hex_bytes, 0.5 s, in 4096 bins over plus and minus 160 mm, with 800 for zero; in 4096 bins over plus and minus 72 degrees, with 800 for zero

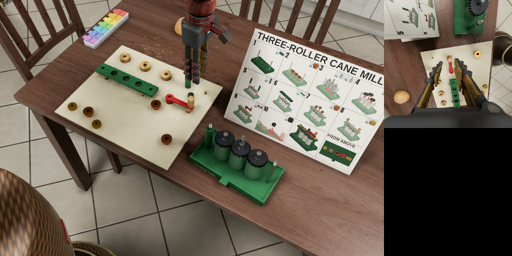R 26 702 694, -1 100 -1, -58 -1 -81, 37. Camera 898, 1 82 57, 100 -1 0

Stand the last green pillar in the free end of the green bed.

4BA5389418048067FFB8C
